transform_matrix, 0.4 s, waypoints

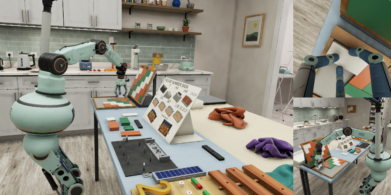R 520 444 842, 1 15 -99, -10 -98 -15, 34, tips 0 -16 143, 28 9 146, -28 8 146. Base. Camera -56 -1372 1232, 41 89 -21, 91 -41 3
matrix: 0.995 -0.100 0.013 0.520 -0.101 -0.984 0.148 0.444 -0.002 -0.149 -0.989 0.842; gripper: 0.034; thumb: 0.000 -0.016 0.143; index: 0.028 0.009 0.146; middle: -0.028 0.008 0.146
base: 0.000 0.000 0.000

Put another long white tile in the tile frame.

matrix: 0.995 -0.099 0.021 0.524 -0.102 -0.983 0.152 0.443 0.006 -0.153 -0.988 0.836; gripper: 0.019; thumb: 0.000 -0.016 0.142; index: 0.009 0.005 0.139; middle: -0.009 0.005 0.139
